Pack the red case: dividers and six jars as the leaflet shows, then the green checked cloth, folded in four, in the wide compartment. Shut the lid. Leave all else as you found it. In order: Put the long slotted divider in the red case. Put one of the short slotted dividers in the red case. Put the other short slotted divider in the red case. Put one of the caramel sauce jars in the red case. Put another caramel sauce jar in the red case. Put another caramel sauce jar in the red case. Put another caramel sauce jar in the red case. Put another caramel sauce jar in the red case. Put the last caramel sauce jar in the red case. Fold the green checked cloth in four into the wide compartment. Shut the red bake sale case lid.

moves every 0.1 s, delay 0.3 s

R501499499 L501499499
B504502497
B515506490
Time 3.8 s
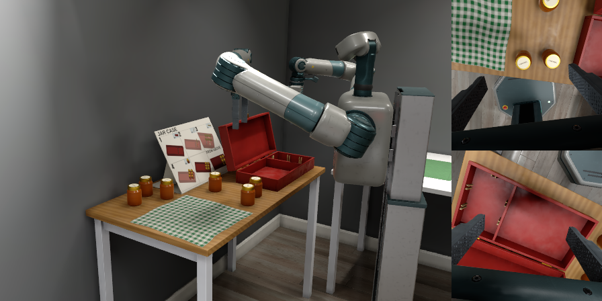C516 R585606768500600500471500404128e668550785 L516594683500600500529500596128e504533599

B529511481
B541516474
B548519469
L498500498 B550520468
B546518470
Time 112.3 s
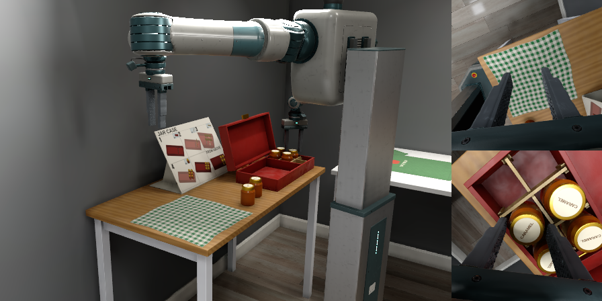C516 R592655810499600500402499479062e653543771 L442580611500600500430500572046e454504526

R467493435
R465496430
R464497428e481508503
R464497429500500500504e476511503
R464496429
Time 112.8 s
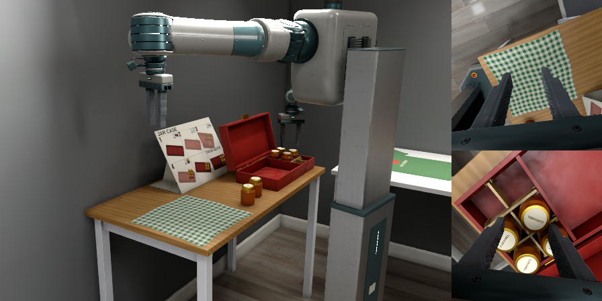C516 R584646795499600500402499479068e656539771 L442580610500600500430500572046e454504526

R464496429
R464496428
R464497428500500500505
R464497428
R464497429
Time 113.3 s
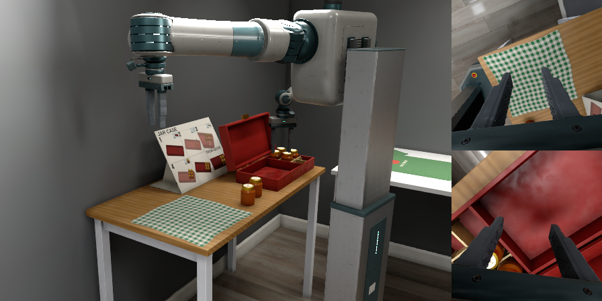C516 R569645766500600500402500479072e647544772 L442580610500600500430500572046e454504526

R463496429
R464496429499499500505
R464497428
R465497430
R467497433
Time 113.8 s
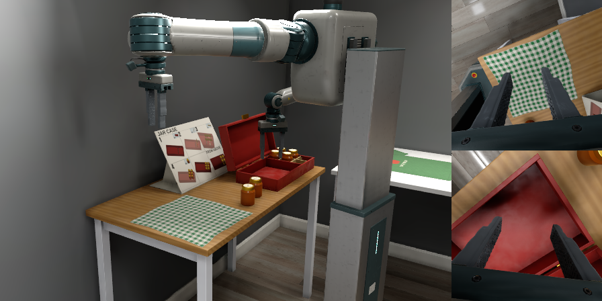C516 R555644740500600501402500480077e629555769 L442580610500600500430500572046e454504526

R470496440
R476497452
R483498465500500501503
R492499480
hold
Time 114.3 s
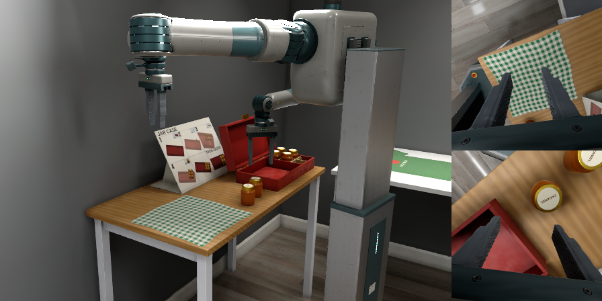C516 R540643711500600500402500479082e605566761 L442580610500600500430500572046e454504526

hold
R501499500
hold
hold
hold
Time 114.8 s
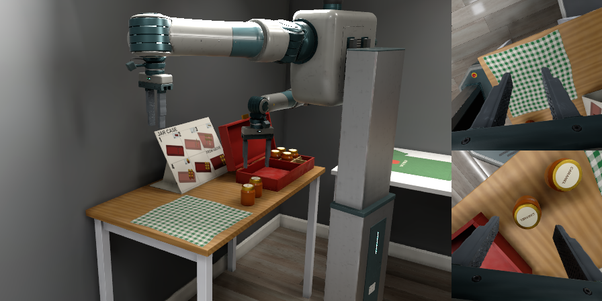C516 R535643699500600500402500479085e598569756 L442580610500600500430500572046e454504526

hold
hold
R502510500500500500496
R502520499500500500493
R502532499
R501535499500501500500
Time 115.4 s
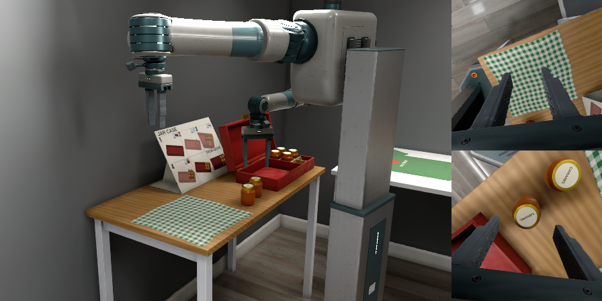C516 R534643699500600500402500479085e597569756 L442580610500600500430500572046e454504526

R501534500
R501529499
R501518500
hold
hold
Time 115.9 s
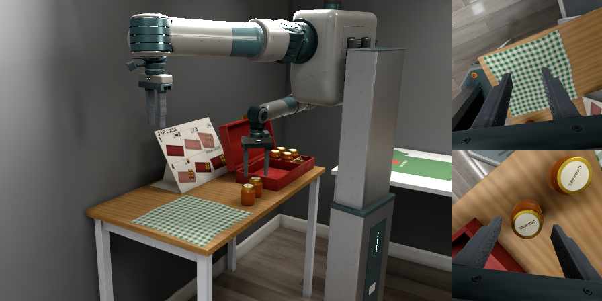C516 R534653699500600500402500479078e599574753 L442580610500600500430500572046e454504526

R501500500
R501500500500500500460
hold
hold
hold
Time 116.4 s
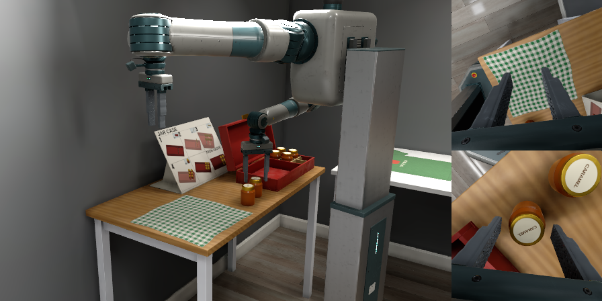C516 R534659699500600500402500480078e599576752 L442580610500600500430500572046e454504526

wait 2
R501489500
R502478501
R506465507500499501500
R513459515500498500500
R523457530500497500500
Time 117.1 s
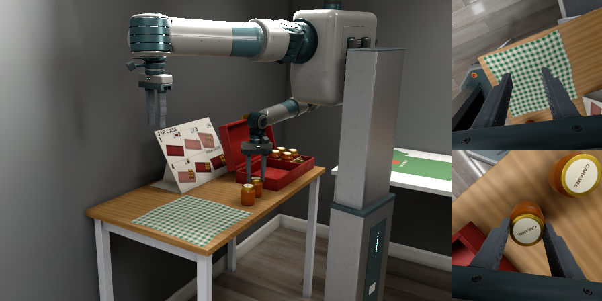C516 R535659699500600500402500480051e599576752 L442580610500600500430500572046e454504526

R533458543500496500500
R540459553500495500500
R543460557500495500500
R543460558500495500500
R544461559500495499500
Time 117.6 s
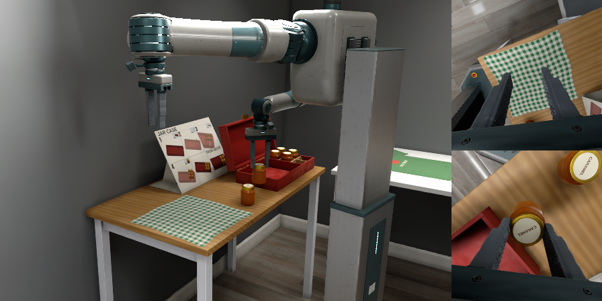C516 R539645705500600500403500477051e606566761 L442580610500600500430500572046e454504526

R545465560500495499500
R546471562500495500500
R548481563500494500500
R548490564501494500500
R548500565501494500500e557470495
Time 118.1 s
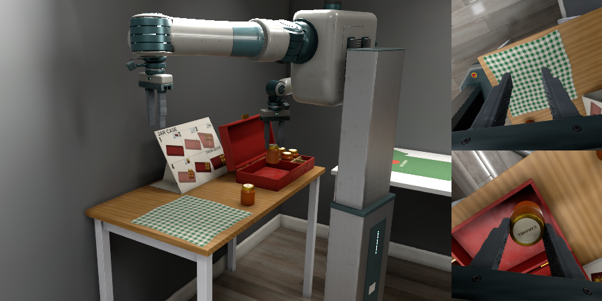C516 R557628731500600500405500470051e631548773 L442580610500600500430500572046e455504526

R548508566501495500500e550475492
R548514565501495500500e544478491
R548517564501495500500
R546517560501495499500
R542516554501496499500
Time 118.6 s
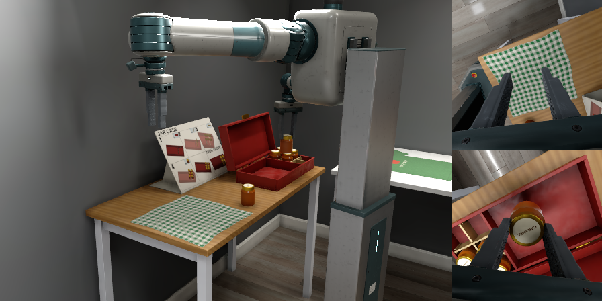C516 R574624755499600499407499462051e657534772 L442580610500600500430500572046e455504526

R533512543501497500500
R524508531501498500500
R513504517
R507501507
R502499502
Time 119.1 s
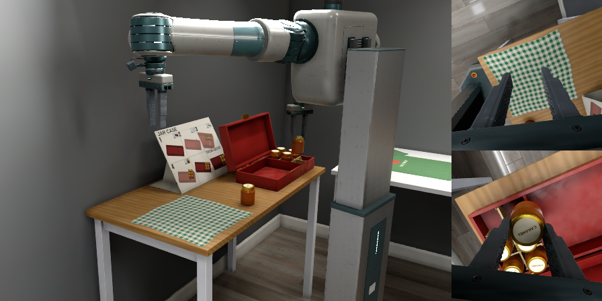C516 R594632782500600500410500456051e670529769 L442580611500600500430500572046e454504526

R501498500
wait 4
R500498498
hold
hold
hold
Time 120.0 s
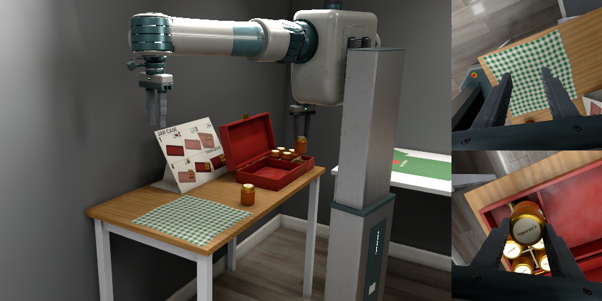C516 R597634787500600500411500455051e671528768 L442580611500600500430500572046e454504526

R500508499499499500500
R499518499
R499526499
R499527499
R500525499
R501523499
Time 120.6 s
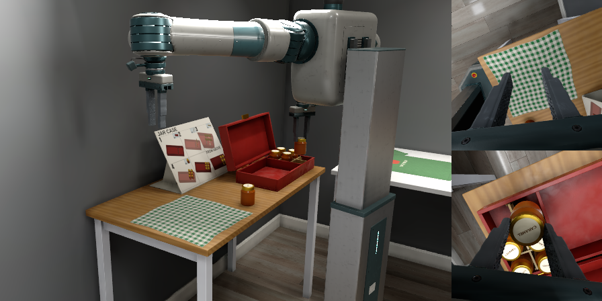C516 R597636787500600499411500454051e670529768 L442580610500600500430500572046e454504526

R501523498
R501525499
R500525499
R500523499
R500517499
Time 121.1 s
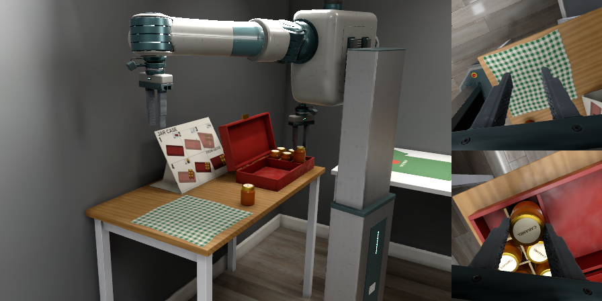C516 R597647787500600499411500454051e667535769 L442580611500600500430500572046e454504526

R501512499
R501507499
hold
hold
hold
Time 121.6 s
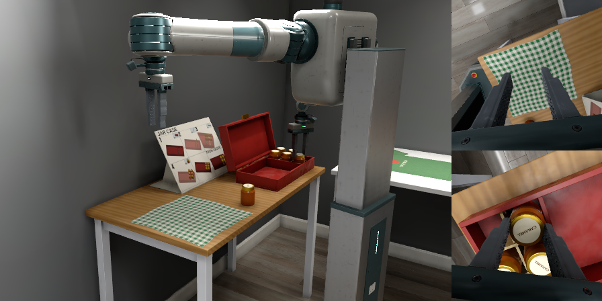C516 R596657787500600499411500454051e663540769 L442580611500600500430500572046e454504526

hold
R501501500500500500511
hold
hold
hold
